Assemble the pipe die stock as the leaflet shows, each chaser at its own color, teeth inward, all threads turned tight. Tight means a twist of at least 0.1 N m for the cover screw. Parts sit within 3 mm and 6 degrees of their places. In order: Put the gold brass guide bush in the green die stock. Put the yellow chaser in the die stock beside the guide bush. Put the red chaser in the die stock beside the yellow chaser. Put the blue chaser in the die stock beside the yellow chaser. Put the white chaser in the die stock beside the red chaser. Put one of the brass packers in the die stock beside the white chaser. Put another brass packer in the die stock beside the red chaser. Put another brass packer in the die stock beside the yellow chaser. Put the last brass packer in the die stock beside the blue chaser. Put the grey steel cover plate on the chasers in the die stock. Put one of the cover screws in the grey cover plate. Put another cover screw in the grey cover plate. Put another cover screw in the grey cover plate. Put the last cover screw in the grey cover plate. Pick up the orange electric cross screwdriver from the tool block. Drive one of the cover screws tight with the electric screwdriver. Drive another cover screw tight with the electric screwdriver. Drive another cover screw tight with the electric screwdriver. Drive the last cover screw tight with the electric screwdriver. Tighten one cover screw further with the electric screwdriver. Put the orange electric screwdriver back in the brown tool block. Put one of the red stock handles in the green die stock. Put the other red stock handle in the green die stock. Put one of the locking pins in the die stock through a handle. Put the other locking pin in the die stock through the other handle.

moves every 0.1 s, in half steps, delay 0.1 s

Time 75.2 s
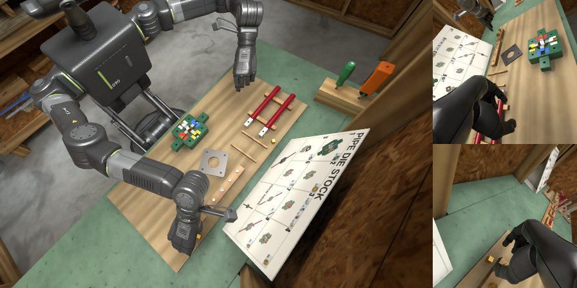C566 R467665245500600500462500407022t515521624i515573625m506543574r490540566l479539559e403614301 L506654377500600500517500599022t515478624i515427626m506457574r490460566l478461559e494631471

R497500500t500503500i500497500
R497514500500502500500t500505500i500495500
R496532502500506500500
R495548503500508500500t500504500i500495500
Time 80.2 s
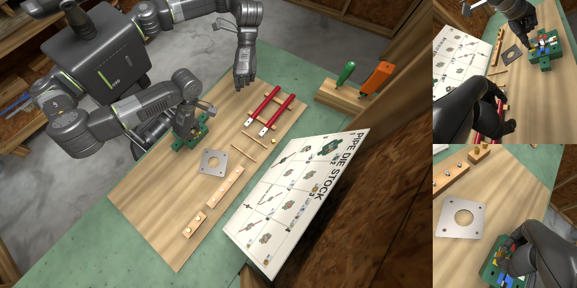C566 R463667333519596521437529428001t515534624i516556625m507545563r490542556l478542551e403604304 L506654377500600500517500599022t515478624i515427626m506457574r490460566l478461559e494631471

hold
hold
hold
R496500499
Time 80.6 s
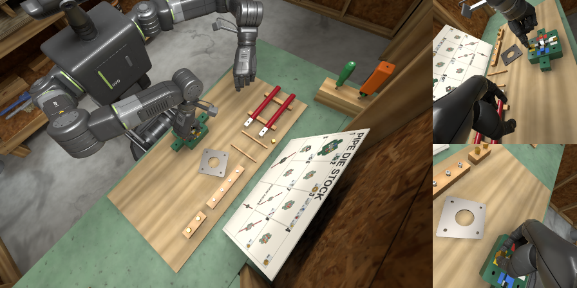C566 R463667333519596521437529428001t515535624i517557626m507545563r490542556l478542551e403604304 L506655377500600500517500599022t515478624i515427626m506457574r490460566l478461559e494631471

R494506500499502502500
R496508502
R495508503
R495506503498500499500
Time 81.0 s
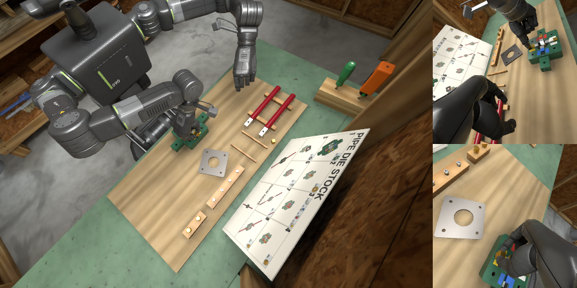C566 R463669333519596521436528428001t515535624i517557626m507545563r490542556l478542551e404604304 L506655377500600500517500599022t515478624i515427626m506457574r490460566l478461559e494631471

R493506502
hold
R494500495
R494498495496500505500
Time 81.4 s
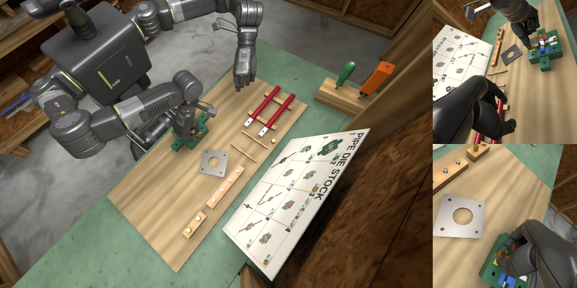C566 R463670334519596520437528428001t515535624i517557626m507545563r490542556l478542551e404605304 L506654377500600500517500599022t515478624i515427626m506457574r490460566l478461559e494631471

R498498499486500514500
R503496508473500522500
R508500512467500527500e558520568
R507504511469500524500t501510497i501488496e550532558
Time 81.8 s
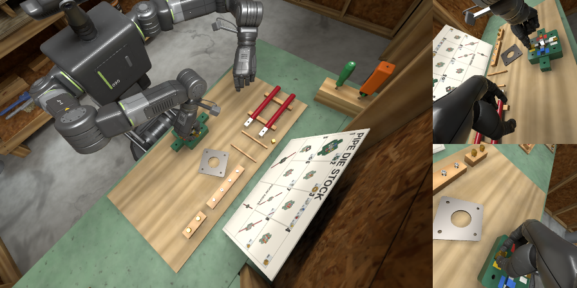C566 R463670334509599509434513426001t515535624i517557626m507545563r490542556l478542551e410605312 L506654377500600500517500599022t515478624i515427626m506457574r490460566l478461559e494631471

R503508508481500516500e533534536
R500508503e516514519
Re508510506
hold
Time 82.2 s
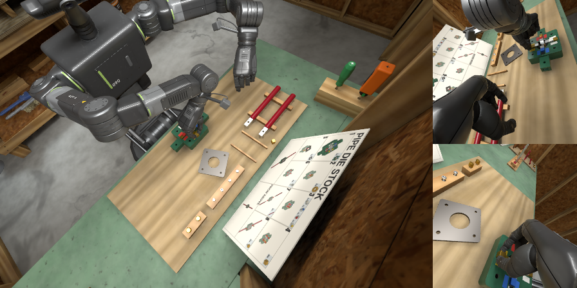C566 R463671334500600498434498425001t515535624i516557626m507545562r490543556l478542551e415609317 L506655377500600500517500599022t515478624i515427626m506457574r490460566l478461559e494631470

hold
hold
R499498502t501506498i501493497
R499496502t500501500i500499500 L498498499500498500500
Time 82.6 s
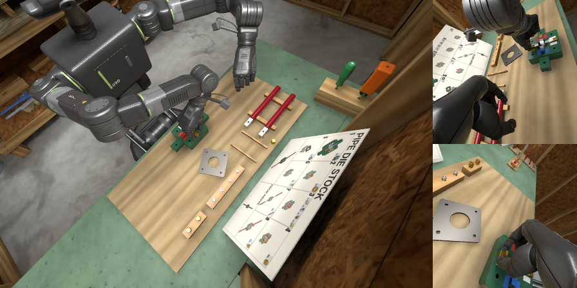C566 R463671334500600498434498425001t515535624i516557626m507545562r490543556l478542551e415609317 L506654377500600500517500599022t515478624i515427626m506457574r490460566l478461559e494631470

R499494502t500499500i500501500 L505500488500486500500
R497488500500498500500t500499500i500501500 L511502475500472500500
R495476496500496500500t500498500i500501500e496482502 L519504459500452500500
R489462488500490500500t500497500i499502500e485464495 L526506448498438499500
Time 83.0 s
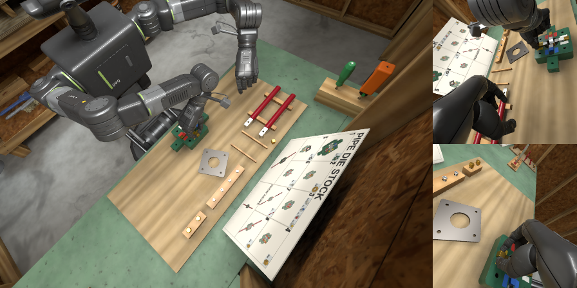C566 R463670335500600498435498424004t515533624i516559626m507545562r490543556l478542551e414608317 L509655373499600501500499600022t515478624i515427626m506457574r490460566l478461559e495631468

R471454463501474498500t500492500i499509499m500499503r500499502l500499502e462444470 L532508438500426497500
R452454436501458498500t500489500i499512499m500499504r500499504l500499503e431414454 L537512432501418498500
R433462406501444498500t500492500m500499508r500497505l501498506e402412433 L539512426501414498500
R422468391502438501500i500505500r500499506l500499504e381436414 L539510426500412497500
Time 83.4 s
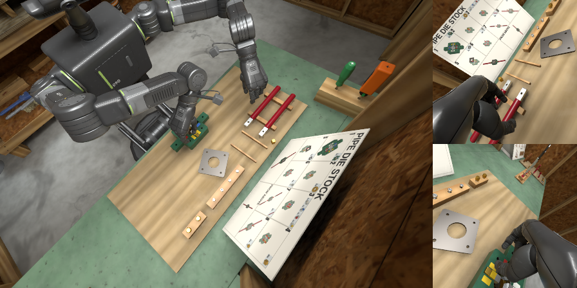C566 R456662324501600498455499411019t515523624i515570625m507544567r490541560l478540554e402594309 L516658361499600501451499587022t515478624i515427626m506457574r490460566l478461559e498630457

R416476386502436501500l500500502e366476399 L539510426500412497500
R419478386502436501500m500500502r500501503l500500502 L541512427500412497500
R420480387500436500500m500500502r500500502 L541514427501412498500
R423478393499438502500r500500502 L541510430500412497500
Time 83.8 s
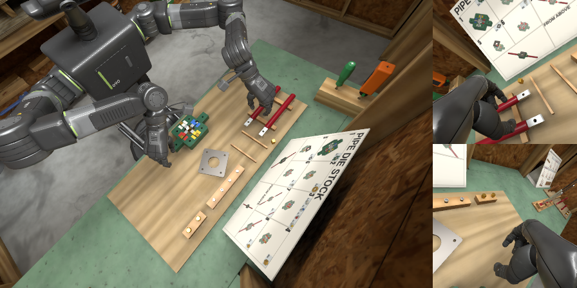C566 R441658302501600500496500400020t515522624i515571625m507544572r490541564l478540557e374591290 L524661347499600500411499546022t515478624i515427626m506457574r490460566l478461559e499629436

R430480406499444502500m499500502l500500502 L538510430500414497500
R440484420499452502500 L539512433501416498500
R455488438500464500500m500500502 L533512439501424498500e446484360
R468492457500474500500l501499501 L530512449501434498500e437482373
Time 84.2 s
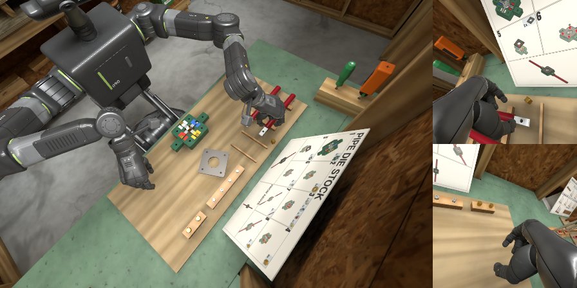C566 R429655285500600500529500404020t515522624i515571625m506543574r490540566l478540559e348596282 L532663334499600500400499493022t515478624i515427626m506457574r490460566l478461559e492627409

R484492479 L523508464500450497500
R494494495 L517508477500466497500
L508504491498480499500
R500498503500500500500 L501500498500492500500
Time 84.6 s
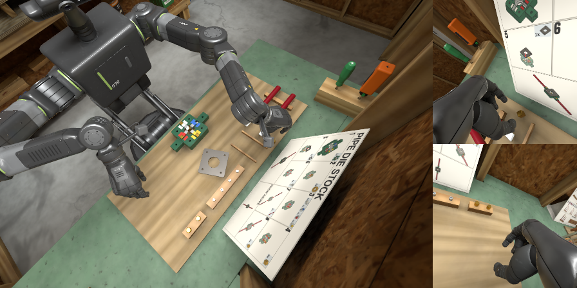C566 R427654282500600500534500406020t515522624i515571625m507543574r490540566l479539560e343598281 L535665328500600500405500468022t515478624i515427626m506457574r490460566l478461559e483625394

R500498503
hold
hold
hold
hold
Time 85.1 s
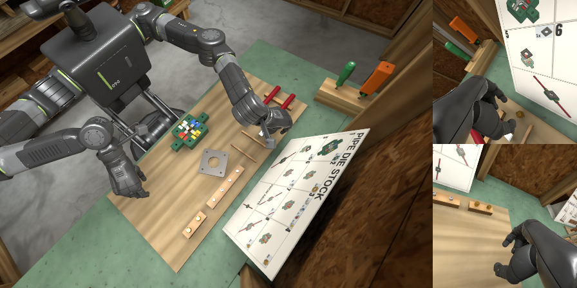C566 R427655282500600500534500406020t515522624i515571625m507543574r490540566l479539560e343598281 L535665328500600500406500467022t515478624i515427626m506457574r490460566l478461559e482625393

R500496506 L500500506
R502496507
hold
hold
hold
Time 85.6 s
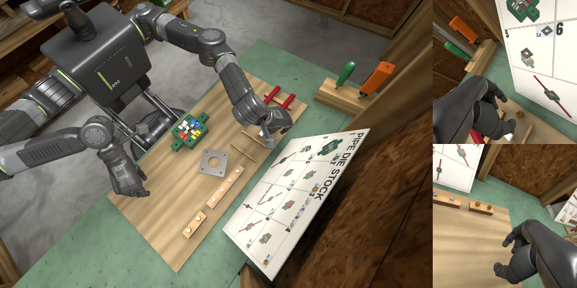C566 R428654283500600500534500406020t515522624i515571625m507543574r490540566l479539560e344597281 L536665328500600500406500467022t515478624i515427626m506457574r490460566l478461559e483625393

L500514503500504500500t500498500i500504500
L500530503500508500500t500495500i500506500
L500548503500512500500i500506499
L500552503498514499500t500496500i500507499
L499548502t500496500i500506500
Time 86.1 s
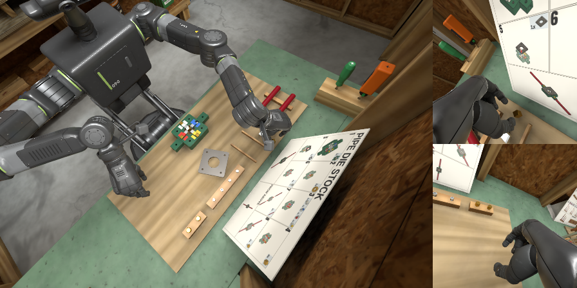C566 R428654283500600500534500406020t515522624i515571625m507543574r490540566l479539560e344597281 L536672328500600501404500472014t515474624i515433625m506457574r490460566l478461559e485630396

L499534504t500496500i500504500
L497516503t500496500i500504500
Lt500496500i500505500
Lt500496500
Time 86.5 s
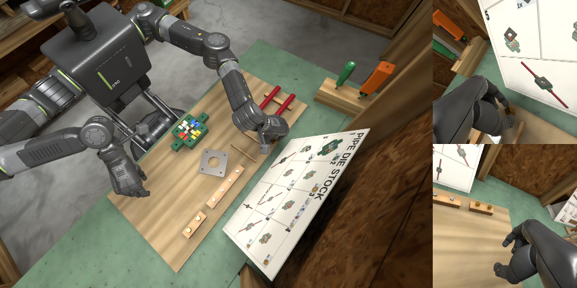C566 R428654283500600500534500406020t515522624i515571625m507543574r490540566l479539560e344597281 L536678328500600500403500475007t515470624i516439625m506456574r490460566l478461559e485633398

L500498503t500496500i501505500
Lt500496500i501506500
L499498502500502500500t500499500i500502500
Lt501495498i501506497m500500499r500500499l501500500
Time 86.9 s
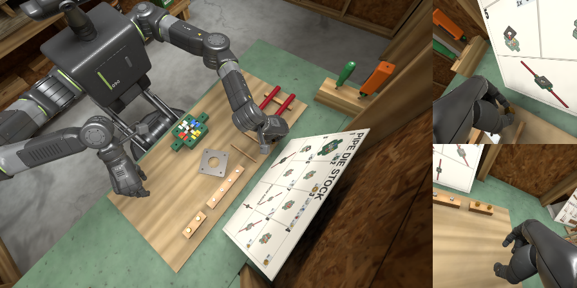C566 R428654283500600500534500406020t515522624i515571625m507543574r490540566l479539560e344597281 L536678328500600500403500475002t515467625i516442626m506456574r490460566l478461559e485633397

Lt501491497i502510496m500500497r500500497l501500498
Lt501488496i502511495
L500484503i501510496m500500497r500500497l501500497
L500462503i501511496m500500497r500500497
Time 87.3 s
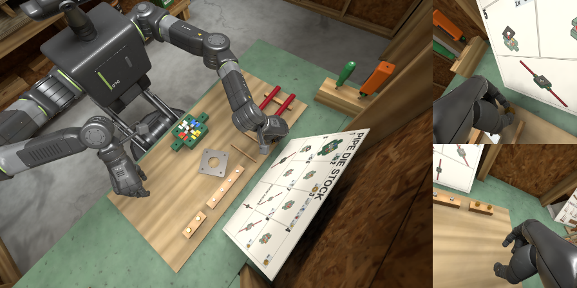C566 R428654283500600500534500406020t515522624i515571625m507543574r490540566l479539560e344597281 L536678328500600500403500476001t515466624i516444625m506456571r490460564l479461557e485633398

L485440508499506502500m500500497l501500498
L457430516499520507500m500500497r500500497l500500498e524470539
L424438527498534512500e538480569
L392460537498544514500m500500497r500500497l500500498e541496582
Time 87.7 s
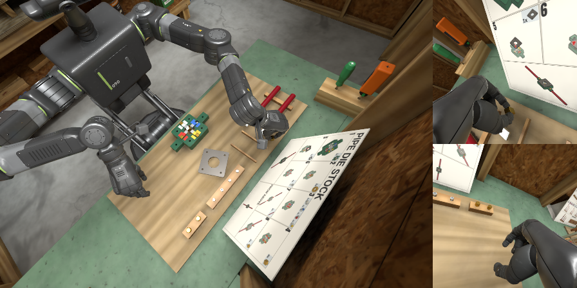C566 R428654283500600501534500406020t515522624i515571625m507543574r490540566l479539560e344597281 L531667329498600500401498483001t515466624i516444625m506456568r490460560l479460555e490628404

L370484544500550516500e536512581
L362496545501552517500m500500497r500499498l500499498e528518569
L362498545503550518500e518518552
L360500544506550518500t502489497m500499497r500499498e513512540
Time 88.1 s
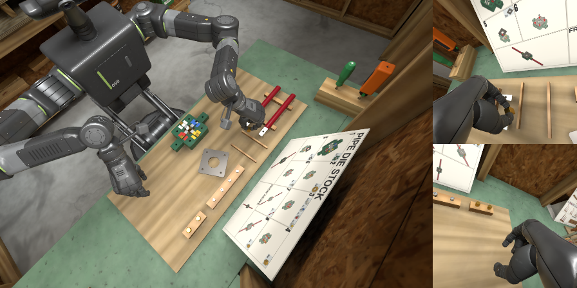C566 R428654283500600500534500406020t515522624i515571625m507543574r490540566l479539560e344597281 L507664337489599501402489515001t515466624i516444625m506456565r490459558l479460552e495630418

L360498544506552518500e508492533
L362500542507552516500r499499499l500499499e506488524
L370500542508548515500e504488511
L385504536507542514500e502482504
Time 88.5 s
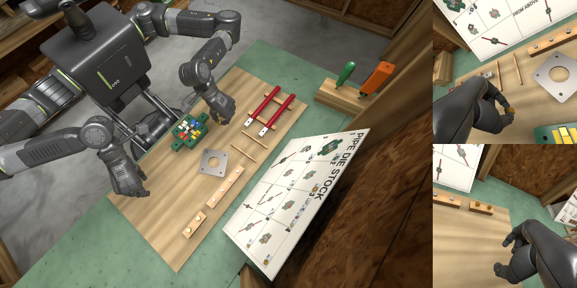C566 R428654283501600500534500406020t515522624i515571625m507543574r490540566l479539560e344597281 L480664345481598510414479546002t515466624i516444625m506455563r490459556l478459551e497629423

L411510527507532511500r500498499e500484500
L438516518506524508500
L464516511503514505500
L484510507
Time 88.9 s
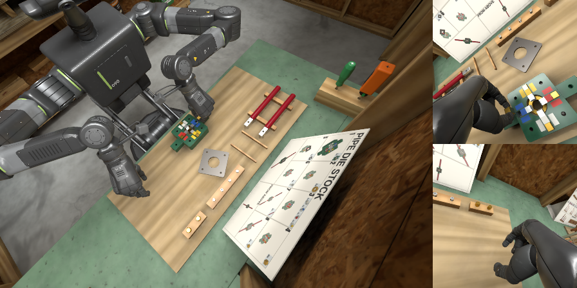C566 R428654283501600500534500406020t515522624i515571625m507543574r490540566l479539560e344597281 L465666349479596518426472561002t515466624i516444625m506455563r490457556l478459551e497628423

hold
hold
hold
L499500502
L500504500500500497500
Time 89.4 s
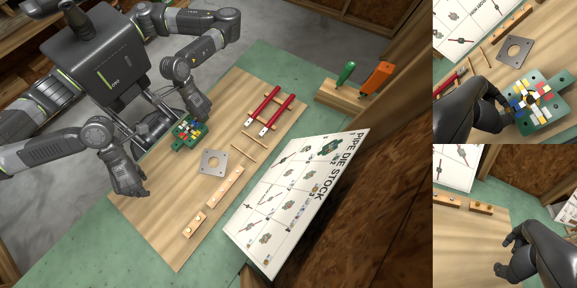C566 R428654283500600500534500406020t515522624i515571625m507543574r490540566l479539560e344597281 L463667350478596518427471562002t515466624i516444625m506455563r490457556l478459551e497628423

L500508500
L497508497
L496506499
L496506499
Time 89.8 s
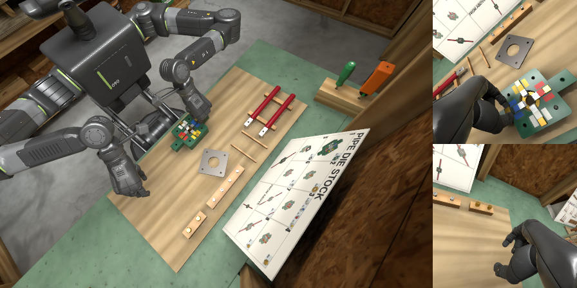C566 R428654283500600500534500406020t515522624i515571625m507543574r490540566l479539560e344597281 L463669349479596518427472562002t515466624i516444625m506455563r490457556l478459551e497629422

L500504500
L504502498
L504498498495500496500
L497496503486500483500
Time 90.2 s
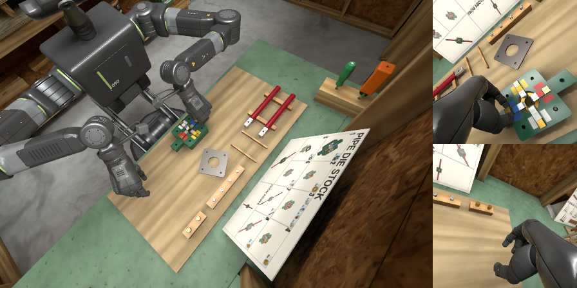C566 R428654283500600500534500406020t515522624i515571625m507543574r490540566l479539560e344597281 L464670349480596518427473562002t516466624i516444625m506455563r490457556l478459551e496629422

L492496509476500472500
L490498512472500468500
L490504512475498474500
L492508509484500481500
